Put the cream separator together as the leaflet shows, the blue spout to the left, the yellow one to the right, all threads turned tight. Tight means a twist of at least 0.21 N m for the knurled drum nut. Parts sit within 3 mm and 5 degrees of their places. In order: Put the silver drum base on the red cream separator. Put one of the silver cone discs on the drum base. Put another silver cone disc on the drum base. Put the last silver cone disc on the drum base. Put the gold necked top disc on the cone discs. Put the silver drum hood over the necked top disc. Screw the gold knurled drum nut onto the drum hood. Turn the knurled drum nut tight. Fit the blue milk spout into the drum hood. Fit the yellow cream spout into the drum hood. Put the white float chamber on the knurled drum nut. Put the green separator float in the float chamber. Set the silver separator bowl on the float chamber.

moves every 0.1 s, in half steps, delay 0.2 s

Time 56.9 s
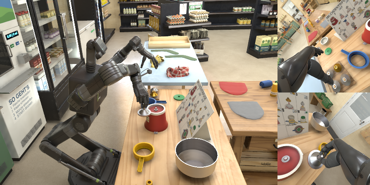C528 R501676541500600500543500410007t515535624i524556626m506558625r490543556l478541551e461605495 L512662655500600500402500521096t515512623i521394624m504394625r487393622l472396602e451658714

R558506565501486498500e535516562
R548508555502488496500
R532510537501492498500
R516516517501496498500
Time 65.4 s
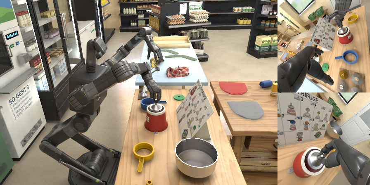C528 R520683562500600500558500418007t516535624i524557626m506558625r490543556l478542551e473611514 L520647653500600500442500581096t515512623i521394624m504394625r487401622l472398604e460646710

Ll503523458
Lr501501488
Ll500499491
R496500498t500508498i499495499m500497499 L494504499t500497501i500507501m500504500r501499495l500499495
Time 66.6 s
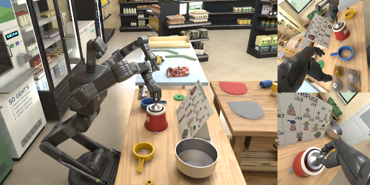C528 R520681562500600500558500419013t515532625i525559626m505561626r490543556l478542551e473611513 L513668656500600500442500581079t515500624i524406625m506406625r490460566l478461560e446657715

R475458414500476500500t500499500i500502500m501502500r500499504 L467590512499500497500e430540499
R473474402500472500500r500500503 L467592512
R472484399500470500500r500500502l500501503 L466592513
R472484399500470500500r500500502 L468586513
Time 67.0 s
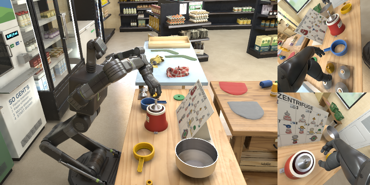C528 R517669550500600500567500426027t515525624i523567625m506567625r490540561l479539555e464605499 L506689659501600499442501581078t515500624i524406625m506406625r490460566l478461559e430666716

R472484399500472500500r500500502l500500502 L479572509e458514494
R472484399500472500500r500500502l500500501 L489554503e475514496
R472486399499472502500r500500502l500500501 L495538502e488504498
R472484399499472502500r500500502 L497526501e494500499
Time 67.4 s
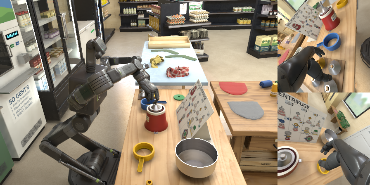C528 R511665528501600500582499443026t515526624i524567626m506567625r490540564l478540558e449610474 L500708662501600499442502581079t515500624i524406625m506406625r490460566l478461559e418669715

R473486397500470500500 L498512499e500498500
R472484399500470500500l501499501
R471486396500470500500
R474484400500472500500e419556464
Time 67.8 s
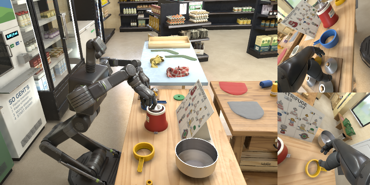C528 R505662507500600500592500462026t515526624i524567626m506567625r490540566l478540559e430621456 L499714662501600499442502581079t515500624i524406625m506406625r490460566l478461559e417670715

R476486404499472502500
R476486413499474502500
R481490429500478500500
R487492448498484499500
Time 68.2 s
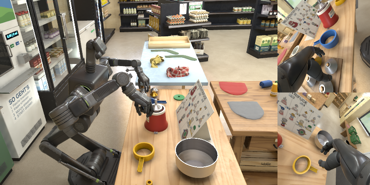C528 R500659485500600500598500482026t515526624i524567626m506567625r490540566l479539560e413634447 L499714662501600499442502581079t515500624i524406625m506406625r490460566l478461559e417670715

R492494464498490499500
R494496477500494500500
hold
R499498497
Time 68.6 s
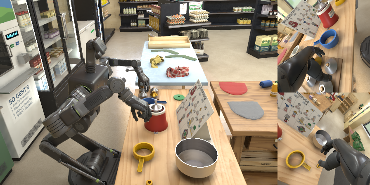C528 R496658473500600500600500495026t515526624i524567626m506567625r490540566l479539560e406641445 L499714662501600499442502581079t515500624i524406625m506406625r490460566l478461559e417670715

hold
hold
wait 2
L504500502
R502500501
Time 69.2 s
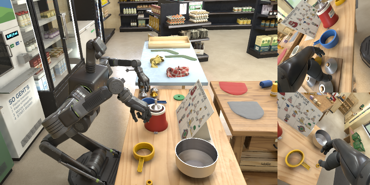C528 R496657471500600500600500496026t515526624i524567626m506567625r490540566l479539560e405642445 L499714662501600499442502581079t515500624i524406625m506406625r490460566l478461559e417670715

L503500499
hold
L500500500
R500498500
